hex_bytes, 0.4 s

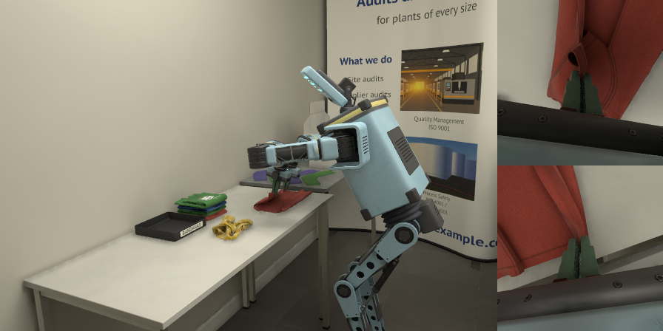R 179 584 2316, -24 96 13, -84 -27 47, 5. L 105 545 2073, -23 96 14, 83 27 -48, 4. Base. Camera 616, -1 19 98, 100 4 0

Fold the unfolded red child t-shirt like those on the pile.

7FB7BE82C76B80C803F2D7FD93C8D08A17F7801F46800800800
